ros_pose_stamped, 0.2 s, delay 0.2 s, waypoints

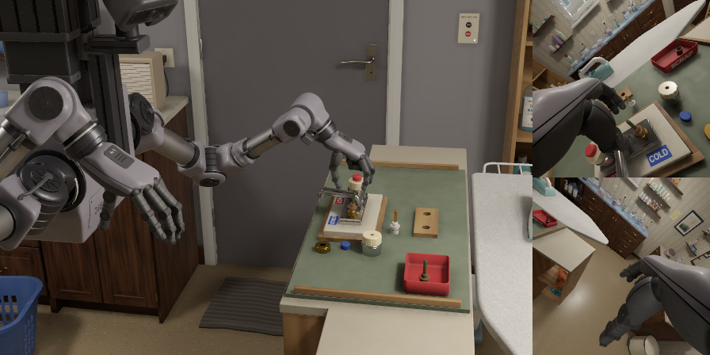R 305 -370 416, 0 0 -100, 100 0 0, 96, tips 15 -12 123, 26 105 124, 5 106 125, -16 106 122, -40 102 103. L 534 443 141, 6 0 -100, -100 1 -6, 49, tips 15 -15 124, 23 -79 126, 5 -79 126, -11 -40 65, -27 -38 59. Base. Camera 728 -1313 927, -21 89 -40, 98 21 -4
right_pose: {position: {x: 0.3048, y: -0.3700, z: 0.4165}, orientation: {x: 0.707, y: 0.707, z: 0.000, w: 0.000}}
right_gripper: {position: 0.0960}
right_thumb: {thumb_x: 0.0150, thumb_y: -0.0120, thumb_z: 0.1231}
right_index: {index_x: 0.0259, index_y: 0.1054, index_z: 0.1244}
right_middle: {middle_x: 0.0050, middle_y: 0.1063, middle_z: 0.1253}
right_ring: {ring_x: -0.0161, ring_y: 0.1062, ring_z: 0.1217}
right_little: {little_x: -0.0397, little_y: 0.1020, little_z: 0.1032}
left_pose: {position: {x: 0.5337, y: 0.4426, z: 0.1412}, orientation: {x: -0.704, y: 0.709, z: -0.023, w: 0.021}}
left_gripper: {position: 0.0487}
left_thumb: {thumb_x: 0.0150, thumb_y: -0.0152, thumb_z: 0.1242}
left_index: {index_x: 0.0234, index_y: -0.0790, index_z: 0.1255}
left_middle: {middle_x: 0.0050, middle_y: -0.0789, middle_z: 0.1255}
left_ring: {ring_x: -0.0113, ring_y: -0.0404, ring_z: 0.0655}
left_little: {little_x: -0.0271, little_y: -0.0377, little_z: 0.0591}
base: {forward: 0.0000, left: 0.0000, turn_left: 0.000}

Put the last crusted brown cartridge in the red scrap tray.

right_pose: {position: {x: 0.3047, y: -0.3699, z: 0.4165}, orientation: {x: 0.707, y: 0.707, z: 0.000, w: 0.000}}
left_pose: {position: {x: 0.5372, y: 0.4415, z: 0.1198}, orientation: {x: -0.705, y: 0.709, z: 0.015, w: -0.015}}
left_gripper: {position: 0.0339}
left_thumb: {thumb_x: 0.0153, thumb_y: -0.0233, thumb_z: 0.1243}
left_index: {index_x: 0.0223, index_y: -0.0703, index_z: 0.1254}
left_middle: {middle_x: 0.0050, middle_y: -0.0697, middle_z: 0.1254}
left_ring: {ring_x: -0.0115, ring_y: -0.0406, ring_z: 0.0654}
left_little: {little_x: -0.0271, little_y: -0.0378, little_z: 0.0589}
base: {forward: 0.0001, left: -0.0001, turn_left: -0.001}
